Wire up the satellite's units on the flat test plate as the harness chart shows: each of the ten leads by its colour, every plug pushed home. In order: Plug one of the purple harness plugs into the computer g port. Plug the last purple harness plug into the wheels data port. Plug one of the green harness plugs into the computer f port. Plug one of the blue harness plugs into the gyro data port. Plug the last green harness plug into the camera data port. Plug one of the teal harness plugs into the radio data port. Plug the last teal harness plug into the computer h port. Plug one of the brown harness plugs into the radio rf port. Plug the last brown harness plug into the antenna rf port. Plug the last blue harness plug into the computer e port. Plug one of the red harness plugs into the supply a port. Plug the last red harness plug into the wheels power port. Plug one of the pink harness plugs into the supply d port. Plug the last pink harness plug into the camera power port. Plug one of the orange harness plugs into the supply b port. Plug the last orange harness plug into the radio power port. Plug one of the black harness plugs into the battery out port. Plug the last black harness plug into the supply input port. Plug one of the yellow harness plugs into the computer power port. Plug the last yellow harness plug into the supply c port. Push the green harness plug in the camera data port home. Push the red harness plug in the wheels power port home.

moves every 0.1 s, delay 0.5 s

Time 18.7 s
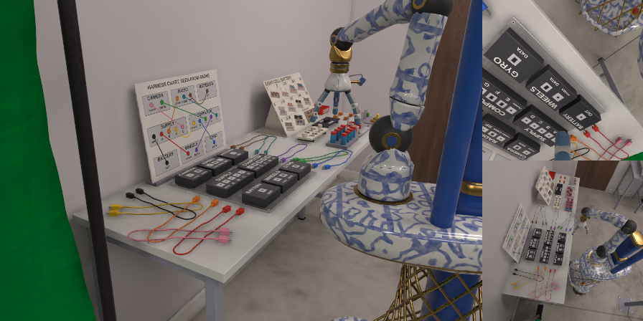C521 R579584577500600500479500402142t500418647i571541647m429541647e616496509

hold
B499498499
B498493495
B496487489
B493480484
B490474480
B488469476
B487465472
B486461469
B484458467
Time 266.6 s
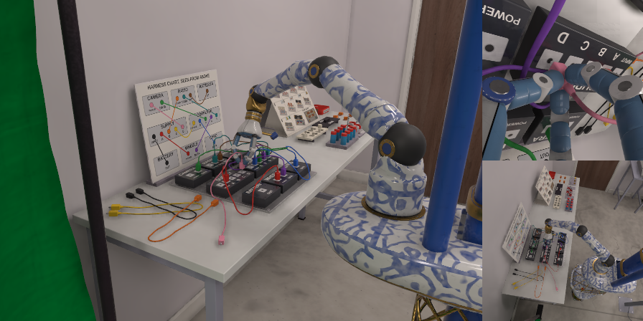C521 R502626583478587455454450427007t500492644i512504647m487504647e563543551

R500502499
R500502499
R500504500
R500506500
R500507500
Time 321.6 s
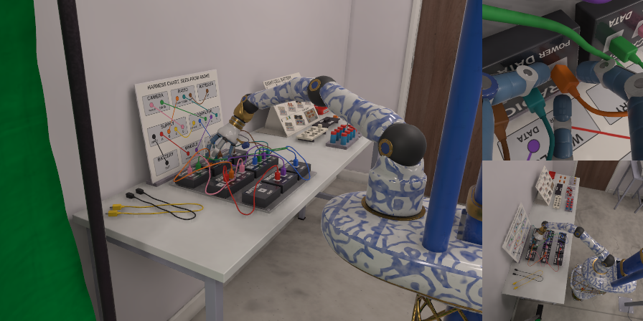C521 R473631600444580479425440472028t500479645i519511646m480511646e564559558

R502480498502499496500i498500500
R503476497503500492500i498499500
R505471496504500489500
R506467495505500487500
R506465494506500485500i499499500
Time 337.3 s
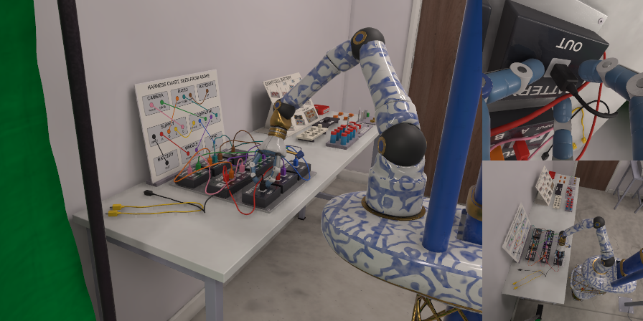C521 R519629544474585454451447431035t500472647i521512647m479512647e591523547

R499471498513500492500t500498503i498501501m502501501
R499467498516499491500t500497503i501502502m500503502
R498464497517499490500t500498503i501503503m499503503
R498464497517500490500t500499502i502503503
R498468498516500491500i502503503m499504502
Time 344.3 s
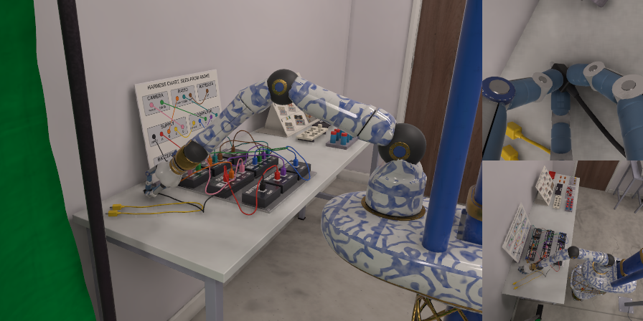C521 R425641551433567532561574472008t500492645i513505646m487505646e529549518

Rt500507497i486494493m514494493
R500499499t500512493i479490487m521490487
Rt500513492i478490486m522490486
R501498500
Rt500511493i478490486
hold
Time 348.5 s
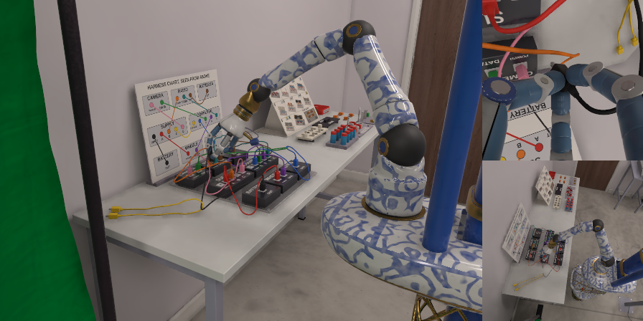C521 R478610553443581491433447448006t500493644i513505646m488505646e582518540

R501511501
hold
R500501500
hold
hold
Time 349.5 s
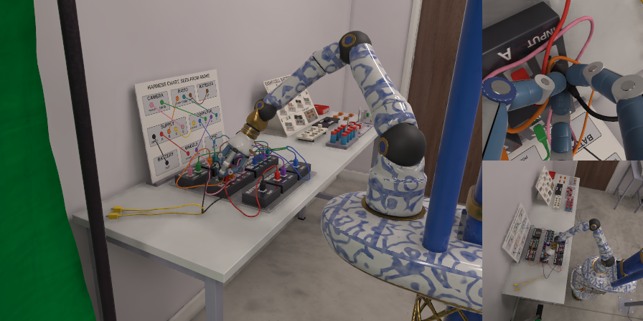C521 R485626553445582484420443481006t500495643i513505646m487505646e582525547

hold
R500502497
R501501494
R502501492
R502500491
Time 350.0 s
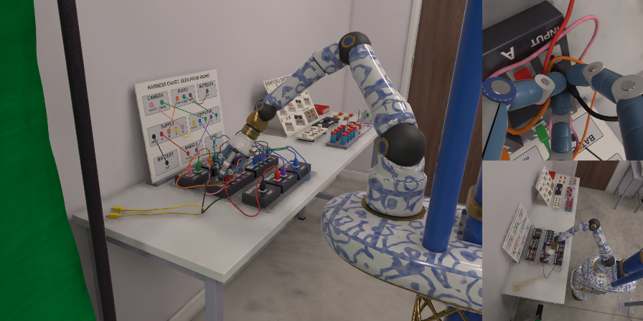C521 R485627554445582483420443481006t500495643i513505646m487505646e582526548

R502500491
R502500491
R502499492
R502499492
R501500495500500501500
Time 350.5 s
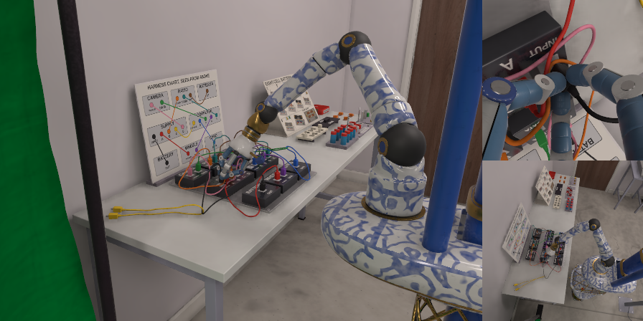C521 R486628551445582484420443481006t500495643i513505646m487505646e582525547

R500500499
R498499506500500500500
R497498513
R497497515
R498497513
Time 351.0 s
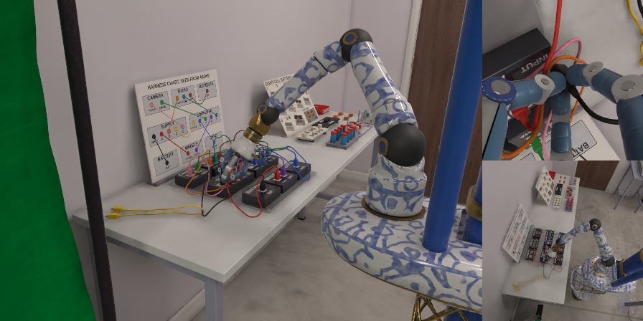C521 R487628547445582484420443481006t500495643i513505646m487505646e582523546

R498498508
hold
hold
hold
R499499503
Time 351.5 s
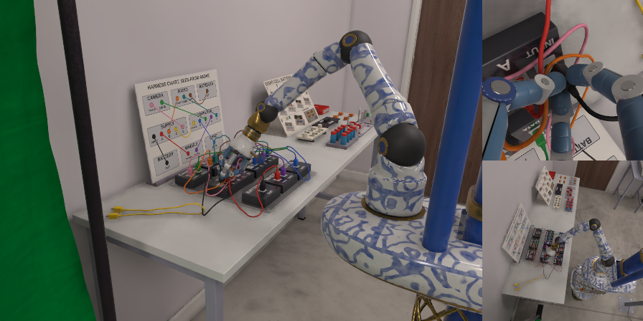C521 R486627551445582484421442481006t500495643i513505646m487505646e583525547

R498498504
R499500503
R500502501
R500503501
R500503500
R502501497
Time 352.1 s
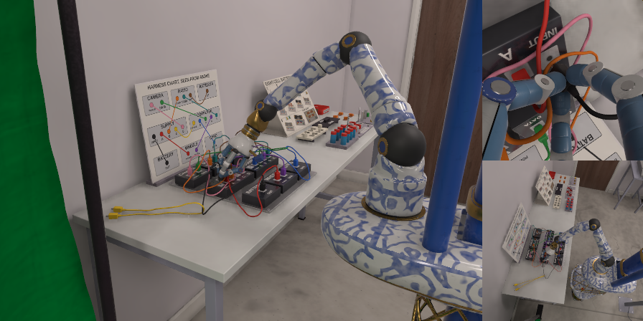C521 R485627553445582484421442481006t500494643i513505646m488505646e582525547

R504500494
R505500493
R504500493
R504500493
R504500493
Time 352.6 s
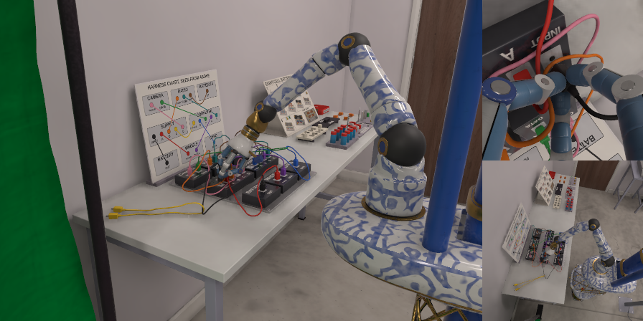C521 R485628554445582484421442481006t500495643i513505646m488505646e582526548

R504500493
R504500492
R505499492
R505500493
R503500496
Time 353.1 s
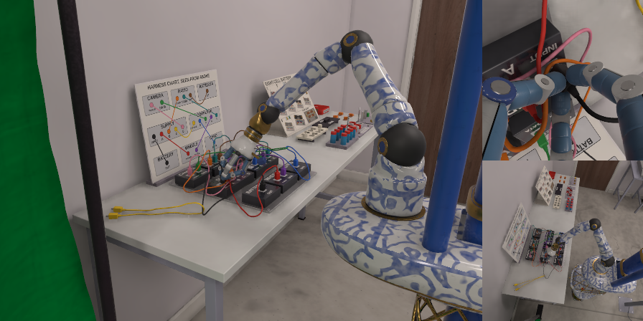C521 R487628550445582484421442481006t500495643i513505646m487505646e583524547

R500500499
R495499507
R492498514
R490497516
R491497514
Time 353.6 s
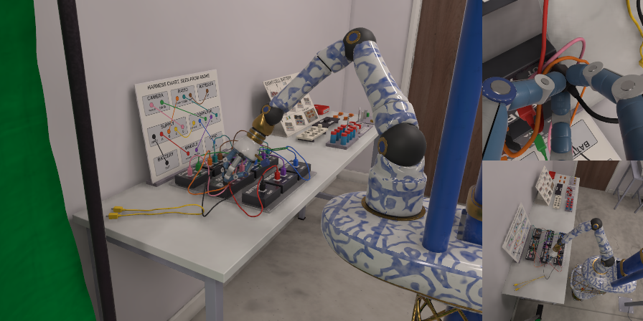C521 R490628547445582484421442481006t500495643i513505646m487505646e585523546

R495498508
hold
R500499501
hold
R500500501
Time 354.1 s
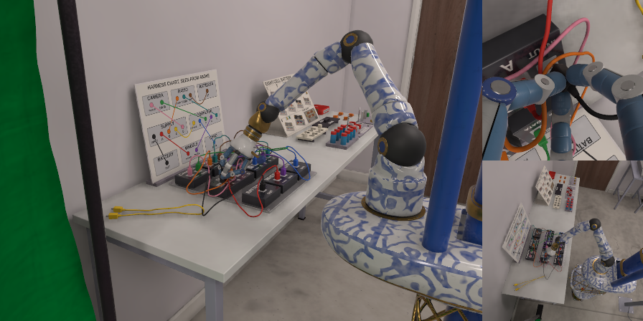C521 R486627552445582484421442481006t500494643i513505646m488505646e583524547

R499499502
R498499503
R499501502
R500503501
R500503501501500500500
R500502500
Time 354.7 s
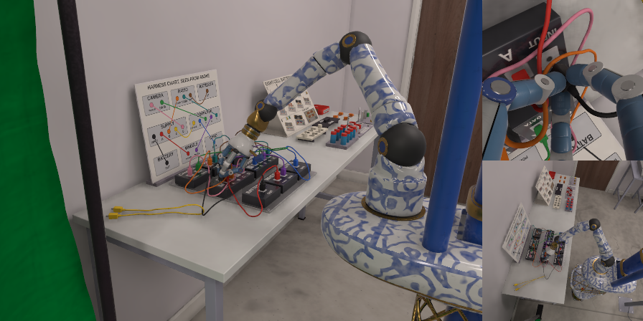C521 R485626553445582484421442481006t500494643i513505646m488505646e582525547

R502501496
R504501493
R505500492
R505500492
R505500492
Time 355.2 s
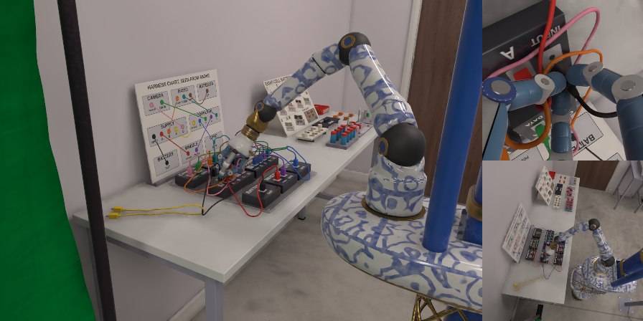C521 R485627554445582484421442481006t500495643i513505646m488505646e582526548

R505500492
R505500492
R505499492
R505499491
R505500492
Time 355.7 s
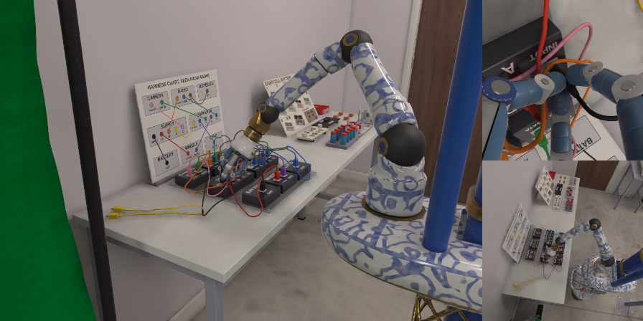C521 R487628550445582485421443480006t500495643i513505646m487505646e583524547

R504500495
R501500500
R495499508
R489498516
R488497519
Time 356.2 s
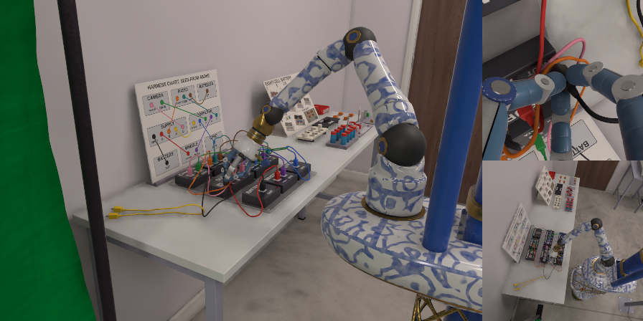C521 R490628546445582485421443480006t500495643i513505646m487505646e585522545

R490497517
R494498510
hold
R500500501500501500500
hold
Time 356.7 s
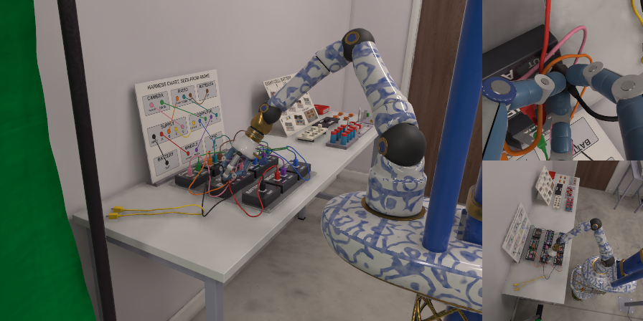C521 R488627550445582484420443480006t500494643i513505646m487505646e584523546

hold
R500501500
R500502500
R500503499
hold
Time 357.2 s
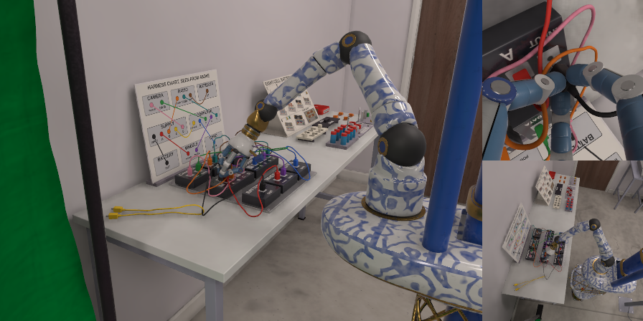C521 R485627553445582484420443481006t500494643i513505646m488505646e582525547

R500502500
R500503500
R500503500
R500503500
hold
hold
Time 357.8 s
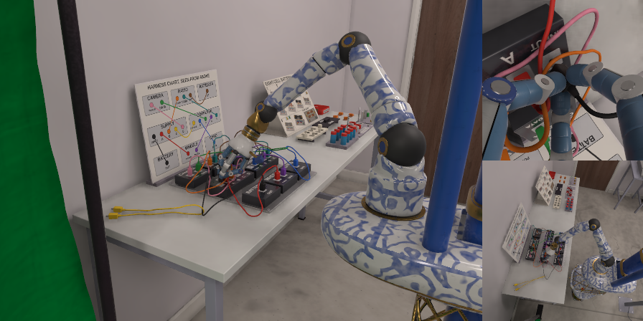C521 R485628553445582485420443481006t500495643i513505646m488505646e582525547

hold
R500503500t500513492i472487480m527487480
R500505500t500514491i471486478m529486479
R500506500t500514491m529486478
R499507500
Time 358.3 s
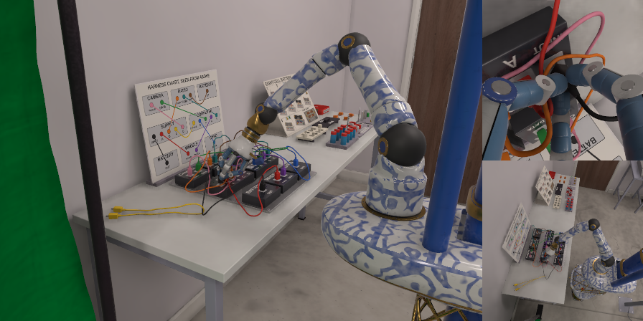C521 R486629553445582485420443481005t500496642i513505646m488505646e582526548

R499508500i471485478
R499509500
hold
R499505500
hold
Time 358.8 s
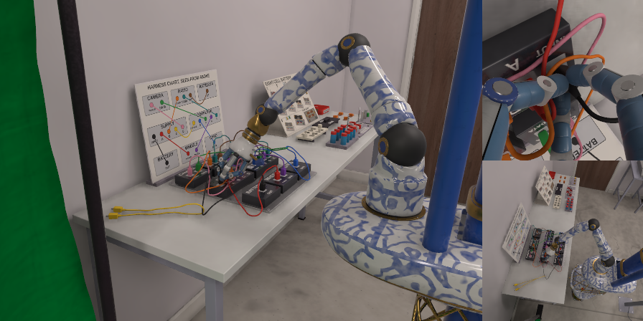C521 R486630553445582485420442481004t500497641i512505646m488505646e582527548

hold
R499503501t500510493i474487481m526486481
R500501501t500498499i486494491m513494491
Rt500484504i502503499m498503499
R500501501t500480505i508507501m492507501
R501500501t500479506i508507501m491507502
Rt500482505i507507501m492506502
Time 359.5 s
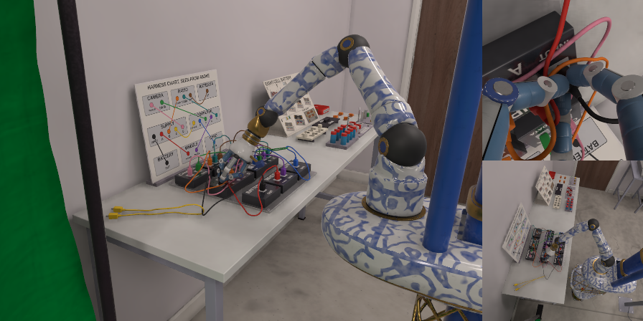C521 R486631553444582485421442481003t500498641i512505646m488506646e581528549

R500500500t500483505i503502501m497502501
R500499500t500483504i500500501
R501496500t500484504i499499500m501499500
R501493500t500485504
R501489500
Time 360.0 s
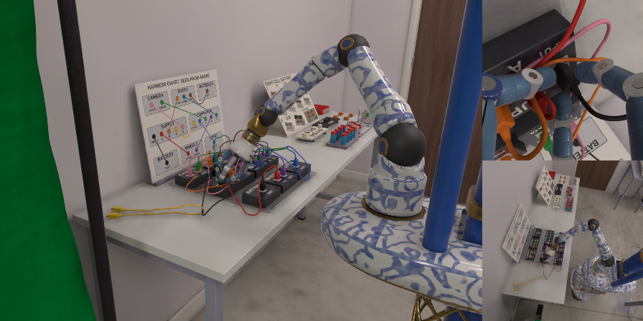C521 R486630553445582485420443481025t500484644i520511646m481511646e582527549

R500485501500500499500
R500481501501500494500t500498501
R499477500503500488500t500502500
R498471498505500483500t500505500
R497466498506500480500t500506499
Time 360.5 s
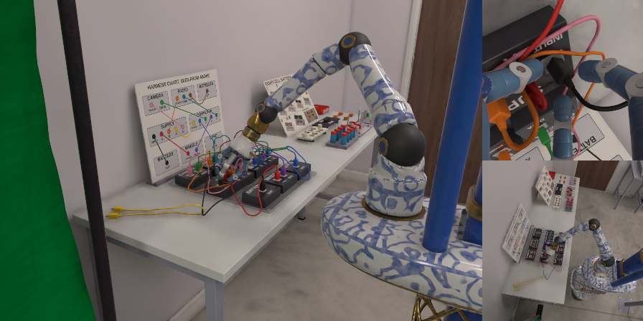C521 R486628553445582485420443481035t500470647i521512647m479512647e582526548

R497463499506500479500t500507499
R498464499506500479500t500506498
R498469500506500481500t500505499
R498476499505500484500t500503499
R499486499
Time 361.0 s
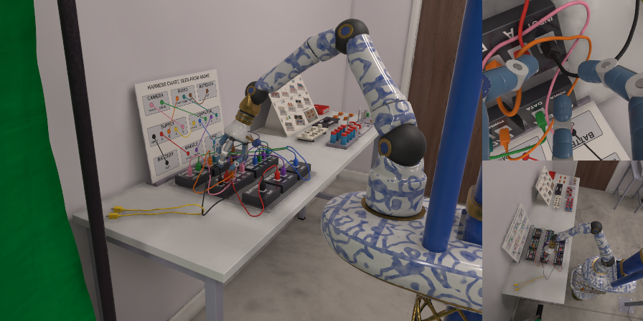C521 R486616554462592489411460478036t500469649i520512647m480512647e576517536

R500496500501501496500
hold
R499500500
R499499499500499500500
R493496496500496502500
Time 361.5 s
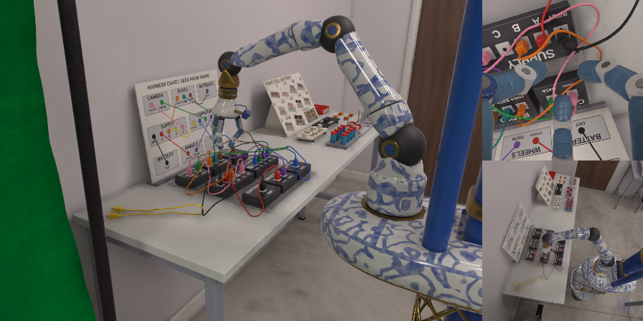C521 R486600553492600498403492476031t500476647i520512647m480512647e563515525

R485493492501492503500
R477495488502486504500
R472498486503481506500
R471500486505478508500
R470500485506476509500
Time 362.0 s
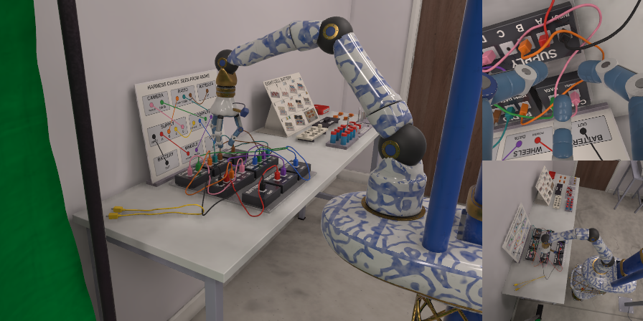C521 R485599553494600499403494475031t500477647i520512647m480512647e562515524

R471500486506474509500
R473500487507475508500
R475500488508475508500
R475500488509475508500
R477500489510476508500
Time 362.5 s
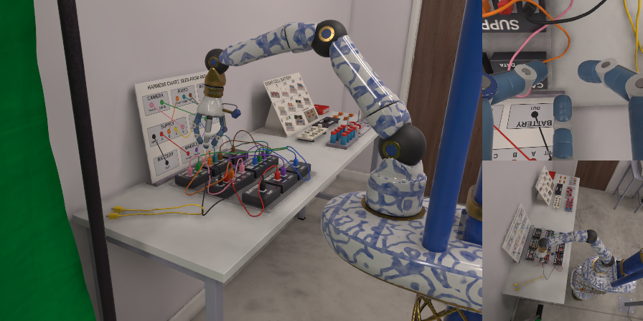C521 R472598546484599501417487445031t500477647i520512647m480512647e558517524

R477500488510476508500
R478500488511476508500
R478501489512476508500
R479502490512477508500
R478503490513478507500
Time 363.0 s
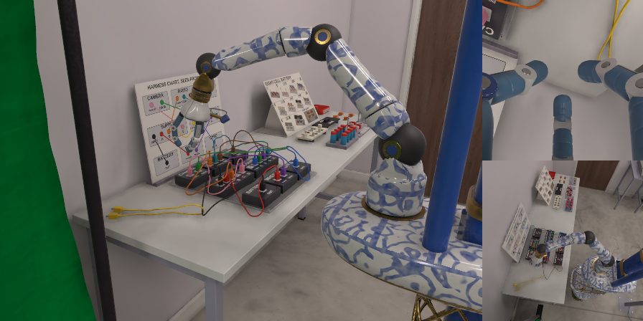C521 R458598540470595503450487415031t500477647i520512647m480512647e555520524

R479504490514478507500
R479505489515478507500
R479507490515479507500
R479509490516479507500
R480511489517479507500
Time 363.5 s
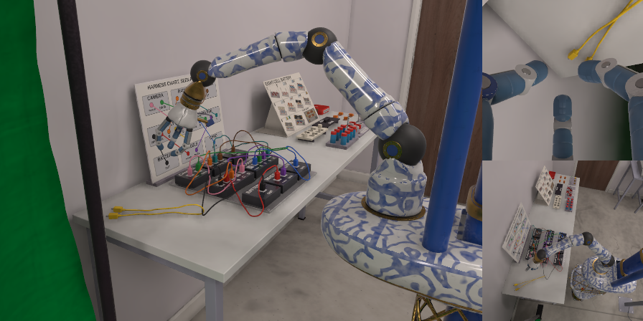C521 R445598534455589505494503400031t500477647i520512647m480512647e552522524

R481514490518480507500
R481516491518481507500
R482519492519481506500
R484523493520482506500
R486525493519483506500
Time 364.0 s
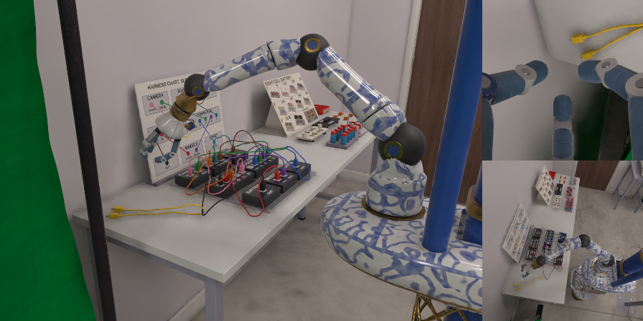C521 R432602528441580508535535413031t500477647i520512647m480512647e548526524

R490524494516486505500
R495524495512489503500
R496518496511491503500e479505445
R495516499512492503500
R494521501514492504500
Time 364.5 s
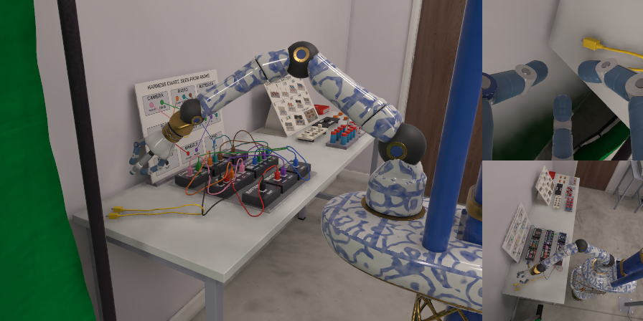C521 R422612523429569510555565448031t500477647i520512647m480512647e540531519

R495526499514492504500
R494524499511494504500
R495519501506497502500
R498511501503499501500
hold
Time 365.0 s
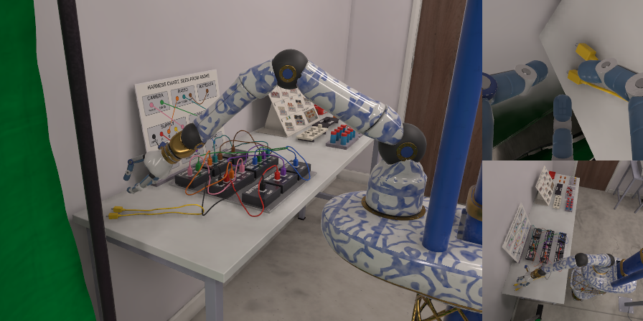C521 R419624521422562510559577476031t500477647i520512647m480512647e530534496

hold
hold
hold
R491505503t500502500i499499500m501499500
R482511504t500503499i497498499m503498499
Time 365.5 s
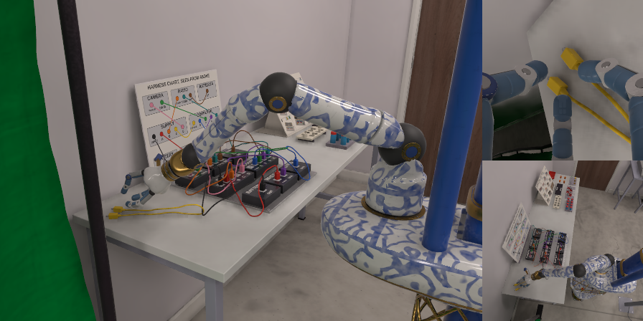C521 R417633521419558512557582492031t500477647i520512647m480512647e523546483

R481515504t500510496i488493494m513493494
R486515503499501500500t500502499i498499499m503499499
R491513502t500509497i490494495m511494495
R495510502t500497502i504502503m495503503
R498505500t500501500i498499500m502499500
R500502500t500495503i506503504m493504504
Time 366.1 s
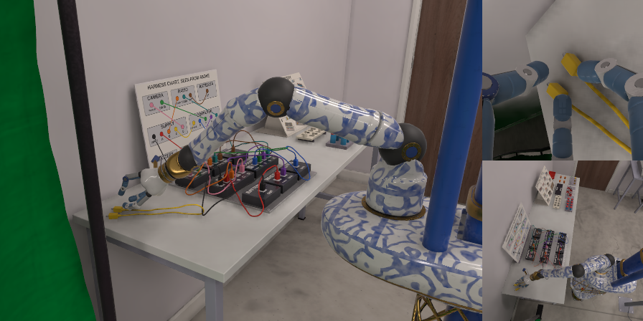C521 R413636522419557512557582492029t500478647i520511646m481511647e521550485

Rm496502502
Rt500497501
hold
hold
R500499500i500501500m499501500
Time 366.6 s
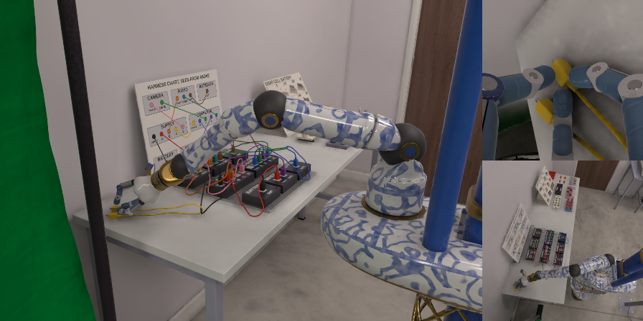C521 R408642523419558512557582491016t500483645i514508645m487508645e519558488

hold
Rm499501500
hold
hold
R499500500t500505500i495497500m504498500
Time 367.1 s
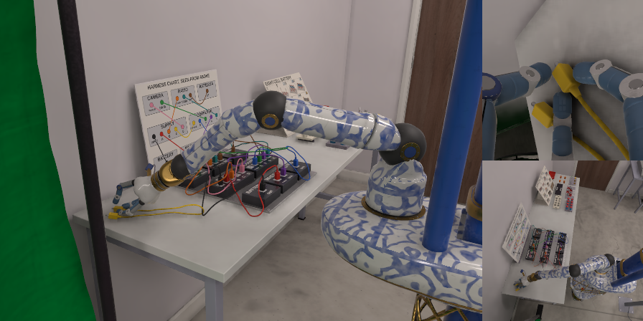C521 R408642523419558512557582491023t500480646i517509647m484509646e519558488

R499501500
R500502500m504498500
Rt500505500i499500499m501500500
R500501500m500501500
Rt500504500
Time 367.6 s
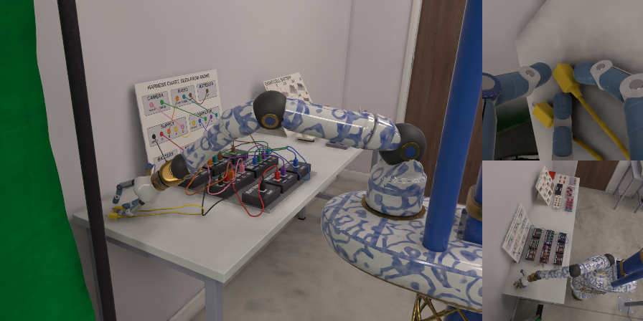C521 R408642523419558512557582491024t500480646i517510647m483510646e519558488

Rt500502499i494497498m506498498
Rt500504497i489495496m510495496
R500498500t500506496i486493494m513494494
R500494500
R501490500
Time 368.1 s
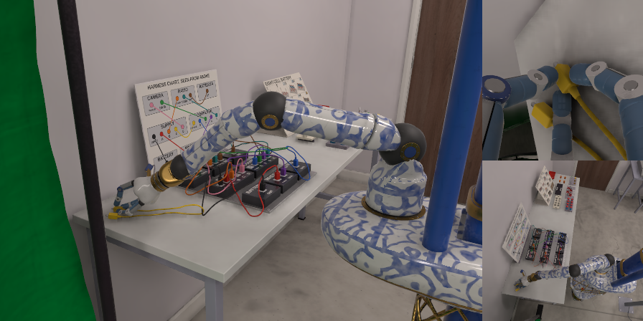C521 R408642523419558512557582491014t500488646i514507647m485508647e519558488

R501488500
R500486500
R500485501
R500490501
hold
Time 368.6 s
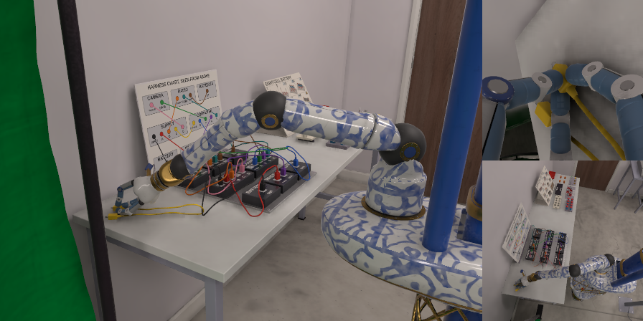C521 R408642523419558512557582491008t500492644i513504646m486505646e519558488

hold
hold
R501486501498501500500t500505498i485494493m514494493
R503472502494504500500t500510494i479491487m521491487
R508461506489507500500t500511494i478490486m522490487
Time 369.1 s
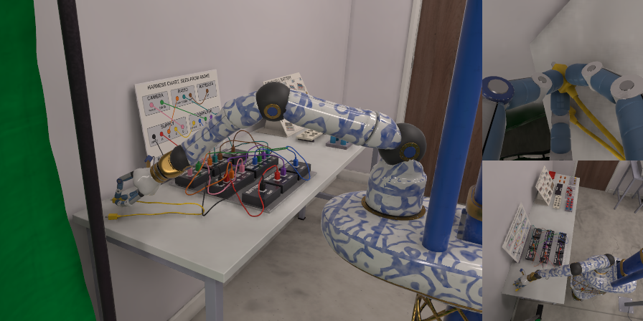C521 R408635523419557512557582491008t500492644i512504646m486505646e520552489

R514457510485509499500
R523456517481512499500i478491486m522491487
R530456522479514500500
R535463523478514499500
R537474523477515498500
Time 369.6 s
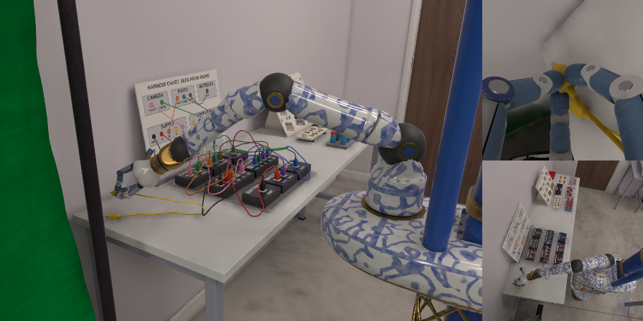C521 R409627523420558512556581484007t500493644i512504646m487504646e522547492

R537482525477515498500
R536486524477515498500
R536490525477516498500
R535492525477517498500
R534495524478517497500
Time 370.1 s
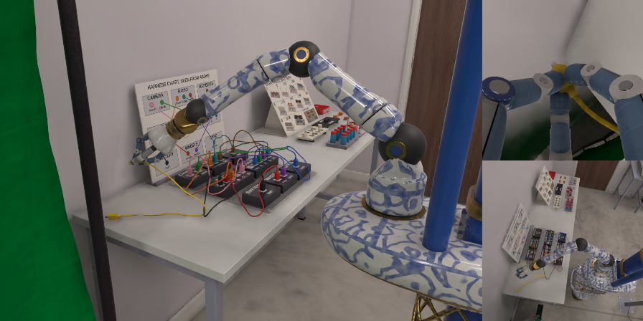C521 R423606533423563510548567443006t500493644i512504646m487504646e541530521

R534496524478517497500
R533498523479517497500
R533499524479518497500
R533499523479518497500
R534499524479518497500
